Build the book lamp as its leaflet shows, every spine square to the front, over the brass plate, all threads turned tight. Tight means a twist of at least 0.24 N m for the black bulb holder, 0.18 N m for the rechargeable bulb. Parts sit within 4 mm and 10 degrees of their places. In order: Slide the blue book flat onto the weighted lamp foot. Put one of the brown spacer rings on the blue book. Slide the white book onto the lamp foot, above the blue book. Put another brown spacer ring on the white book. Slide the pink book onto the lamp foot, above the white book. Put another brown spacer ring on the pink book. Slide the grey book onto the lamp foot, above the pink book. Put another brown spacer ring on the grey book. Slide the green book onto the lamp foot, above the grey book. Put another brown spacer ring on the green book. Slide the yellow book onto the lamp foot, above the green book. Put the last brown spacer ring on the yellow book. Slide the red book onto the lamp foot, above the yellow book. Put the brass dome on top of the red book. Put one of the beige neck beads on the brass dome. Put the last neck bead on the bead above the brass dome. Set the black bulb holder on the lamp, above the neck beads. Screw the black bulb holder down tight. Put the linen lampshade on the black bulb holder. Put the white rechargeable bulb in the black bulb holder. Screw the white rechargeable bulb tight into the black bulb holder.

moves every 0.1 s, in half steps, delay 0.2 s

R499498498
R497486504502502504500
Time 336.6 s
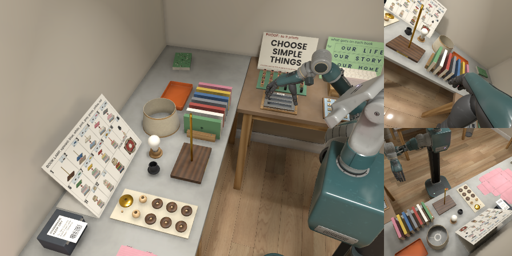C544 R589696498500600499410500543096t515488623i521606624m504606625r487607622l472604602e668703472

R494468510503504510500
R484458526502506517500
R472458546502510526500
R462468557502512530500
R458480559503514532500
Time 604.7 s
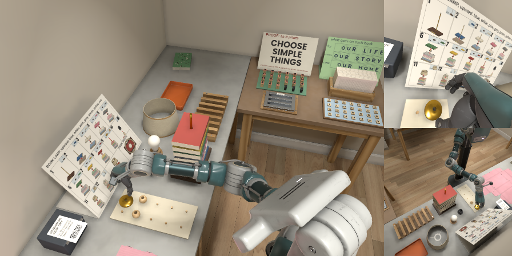C544 R429738418495600493425500566063t515508624i524586625m506586625r490541566l479539560e533699398

hold
R501502497502498499500
R501498497
hold
R501500497
R501518497
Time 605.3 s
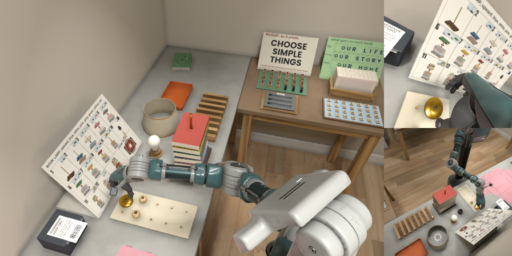C544 R429742418500600500419500559063t515508624i524586625m506586625r490541566l479539560e532699397

R503538496e500506496
R503544496
R502540499
R501536497
R501534497
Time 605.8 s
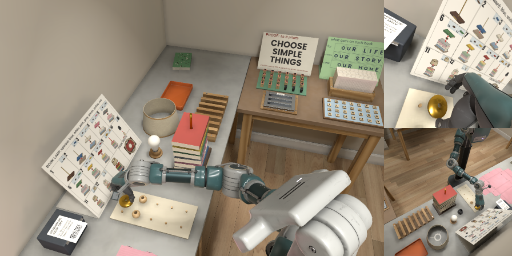C544 R429750418500600499419500559063t515508624i524586625m506586625r490541566l479539560e533700396

R501528497
R501524497
R501514497
R501506497
hold
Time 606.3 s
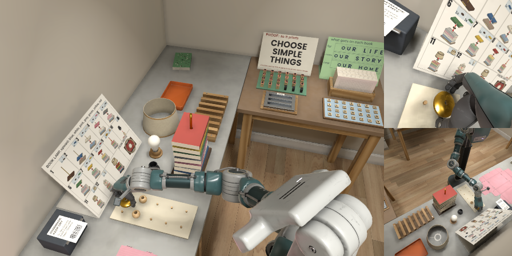C544 R429757418500600500419500559062t515508624i524586625m506585625r490541566l479539560e532703394

Rm500501501
Rt500504500i500497500m500498501
Rt500506500i500495500m500495501
Ri500495500
Rt500505500i500495500m500495500
Rt500504500i500495500m500495500
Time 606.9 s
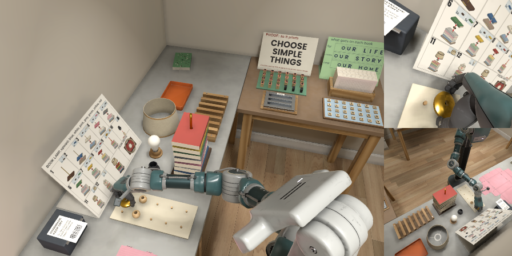C544 R429757418500600500419500559055t515513624i524582625m506583625r490541566l479539560e532703394

Rt500504500i500495500m500495500
Rt500499500i500501500m500495500
Ri500501500m500495500
Rt501502500i499498500m500499500
Rt501508500i499495500m500498500r500500498l500500498
Rt501511499i499495499m500497499r500500497l501500497
Rt501510499r500500497
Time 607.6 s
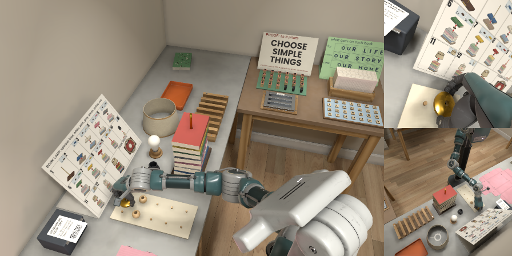C544 R429757418500600500419500559050t515513624i524579625m506579625r490541566l479539560e532703394

Ri500495499m500496499r500500497l501501497
Ri500495500r500500497
Rr500500497l500500498
R504500498t500509499r500500497l500500498
R504492498
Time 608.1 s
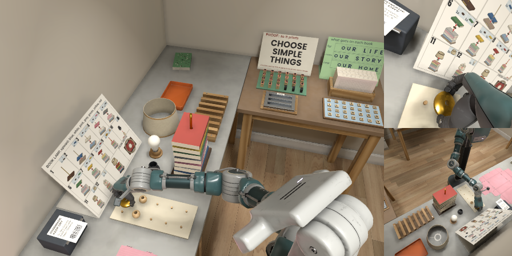C544 R429757418500600500419500559048t515515624i524578625m507579625r490540560l479540555e532703394

R503478496r500501497l500501498
R501458497
R503440501
R516422514r499501499l500501499
R530410528
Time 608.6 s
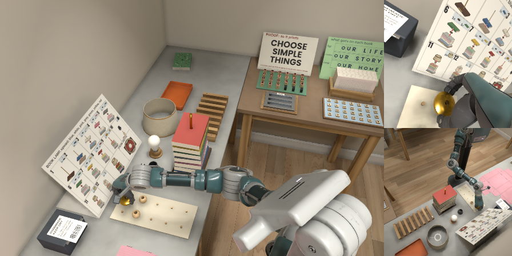C544 R429750418500600500419500559048t515515624i524578625m507579625r490541557l479540552e533701396

R542408539
R547412544
R550414546e538456535
R553416547
R557420550
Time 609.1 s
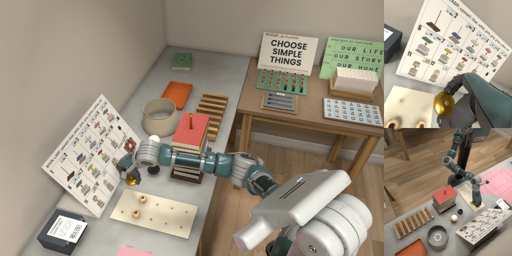C544 R440728428500600500419500559048t514515624i524578625m507579625r490542556l478541551e542692404

R557420550
R557420550
R558422549
R561426550
R562424552
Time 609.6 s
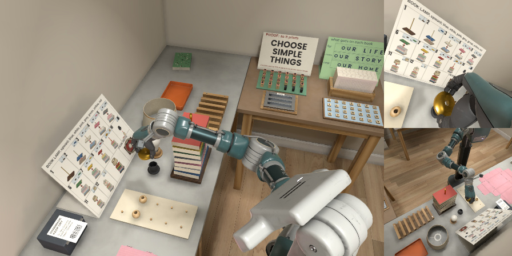C544 R454707442500600500419500559048t514515624i524578625m507579625r490542556l478541551e553682410

R564426551
R564428551502500499500
R566430552
R568430551
R571432552499500498500
